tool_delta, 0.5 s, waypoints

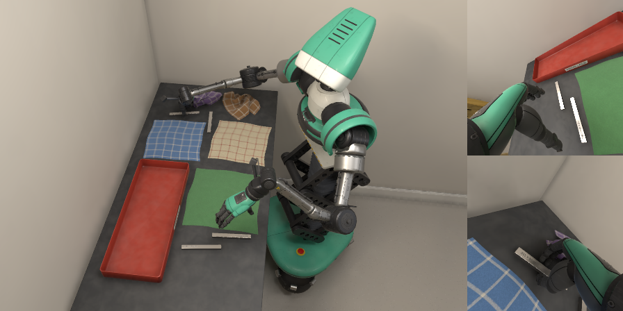R -254 1365 1551, -1 100 0, -14 0 99, 25, tips 15 27 124, 24 67 125, 7 66 125, -10 41 66, -21 39 60. L 3 1196 811, 0 100 0, 97 0 26, 96, tips 15 12 123, 21 -106 124, 4 -106 125, -13 -107 122, -28 -104 102. Base. Camera 2229, 0 74 68, 100 0 0

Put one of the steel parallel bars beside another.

R498500501500499500499t500500500i500500500m500500500r500500500l500500500 L500500500 B500500500
